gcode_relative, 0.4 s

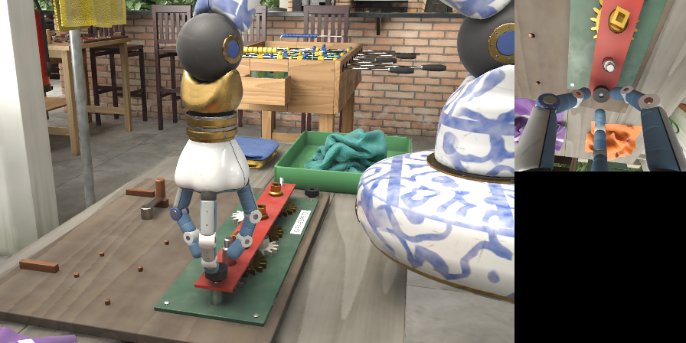R 390 197 95, 0 0 -100, -95 30 0, 34, tips 0 -25 146, 22 13 146, -22 12 146. Base. Camera 170 784 397, 26 -92 -30, -96 -27 0

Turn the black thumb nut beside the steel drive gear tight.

G91 G1 X-0.6 Y-0.3 Z-7.3 A-0.1 B-0.3 C50.7 S33.9
